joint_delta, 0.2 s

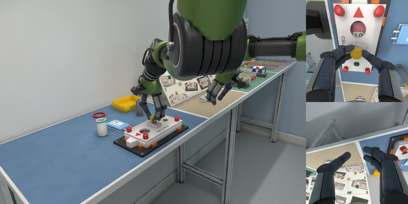R joints -3 -25 111 -46 -81 -62, 364 -299 947, 36 -9 -93, 20 98 -2, 29, tips 0 -24 145, 12 22 146, -12 23 147. L joints -39 12 75 -23 -59 -138, 489 -63 923, -8 1 -100, 99 -7 -8, 17, tips 0 18 144, 12 -14 146, -12 -17 146. Torso joints 826. Base. Camera -16 476 1248, 64 -69 -34, -74 -67 -5

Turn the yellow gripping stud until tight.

Rt500500500i500500500m500500500 L528481523667579196486t500480491i500513495m500518493 B500500500
